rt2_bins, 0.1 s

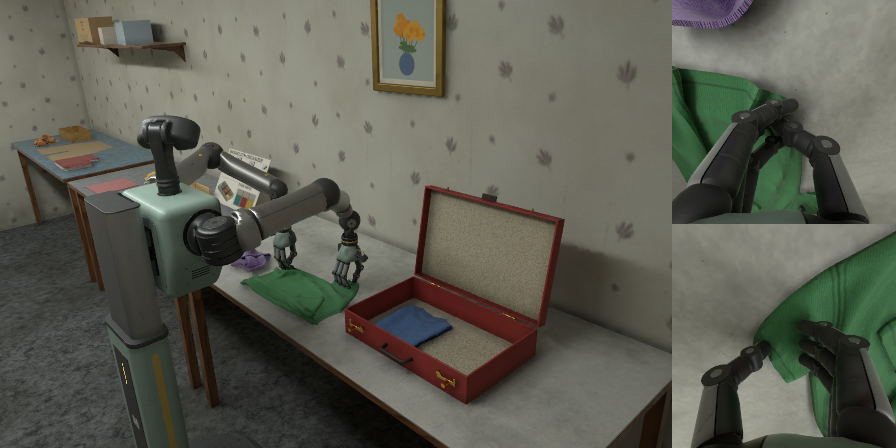R 629 -94 25, -7 0 -100, -100 0 7, 31, tips 0 -24 144, 23 23 147, 0 25 147, -23 24 147. L 543 174 34, 0 0 -100, 100 0 0, 0, tips 0 -5 140, 23 6 144, 0 -16 152, -23 6 144. Base. Camera -527 -1461 949, 59 72 -36, 76 -65 -6

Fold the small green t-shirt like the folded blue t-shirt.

0 128 128 128 128 128 128 186 128 128 128 128 128 128 128 128 128 128 128 128 128 128 128 128 128 128 255 128 128 128 128 128 128 128 128 128 128 128 128 128 128 128
